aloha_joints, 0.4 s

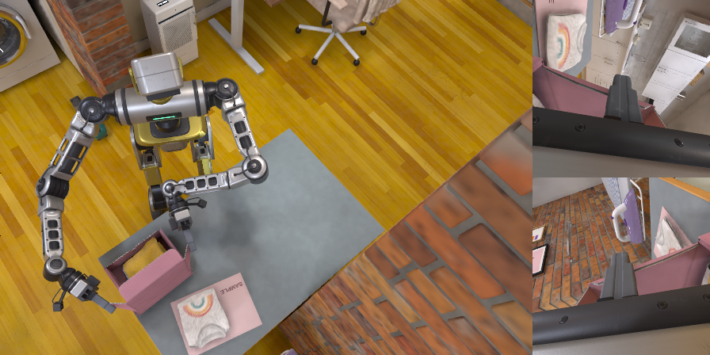R joints 56 40 -40 60 117 -44 -151, 684 -240 197, 68 70 -21, -19 -11 -98, 0. L joints 84 14 -101 106 5 -102 17, 541 27 197, 96 18 -21, 19 10 98, 0. Torso joints 437. Base. Camera 922 80 1546, -39 16 -90, 21 97 8
[1.461, 0.237, -1.763, 1.853, 0.092, -1.781, 0.294, 0.00, 0.982, 0.693, -0.700, 1.053, 2.050, -0.766, -2.627, 0.00, 0.437, 0.000, 0.000, 0.000]

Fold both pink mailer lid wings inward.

[1.458, 0.222, -1.761, 1.845, 0.091, -1.784, 0.293, 0.00, 0.969, 0.703, -0.700, 1.084, 2.048, -0.757, -2.614, 0.00, 0.437, 0.000, 0.000, 0.000]
